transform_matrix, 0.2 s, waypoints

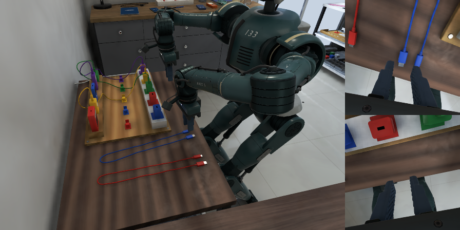R 382 -83 145, -8 0 -100, -1 -100 0, 24. L 368 150 61, -8 -1 -100, 12 -99 0, 28. Base. Camera 592 755 614, -20 -76 -62, -97 26 0
right matrix: 0.997 -0.012 -0.079 0.382 -0.011 -1.000 0.004 -0.083 -0.079 -0.003 -0.997 0.145; gripper: 0.024
left matrix: 0.990 0.117 -0.082 0.368 0.117 -0.993 -0.010 0.150 -0.083 0.001 -0.997 0.061; gripper: 0.028
base: 0.000 0.000 0.000

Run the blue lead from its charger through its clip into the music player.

right matrix: 0.997 -0.010 -0.081 0.382 -0.009 -1.000 0.006 -0.083 -0.081 -0.006 -0.997 0.146
left matrix: 0.989 0.117 -0.093 0.367 0.116 -0.993 -0.017 0.149 -0.094 0.006 -0.996 0.055
